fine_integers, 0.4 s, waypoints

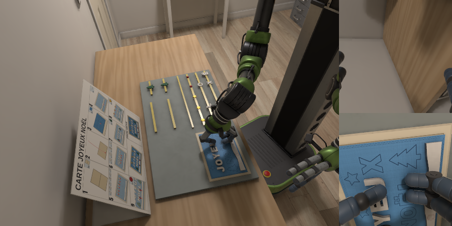R 533 95 21, -9 3 -100, -94 33 10, 21, tips 0 -19 128, 12 19 130, -12 19 131. L 492 370 144, 94 -5 -34, -34 2 -94, 126, tips 0 75 145, 12 -74 147, -12 -74 147. Base. Camera 868 469 776, -25 -61 -76, -88 47 -9
53313,9541,2080,17832,-25141,-1254,2104,0,-1883,12807,1152,1937,13036,-1152,1924,13089,49177,37047,14353,-14330,15059,-10559,12610,0,7509,14541,1151,-7406,14654,-1152,-7406,14654,0,0,0

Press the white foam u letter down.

52120,7591,4089,17802,-25069,-1297,2437,0,-2176,13105,1152,1951,13027,-1151,1924,13083,49232,37097,14333,-14333,15061,-10556,12610,0,7496,14548,1152,-7410,14652,-1152,-7410,14652,7,11,3
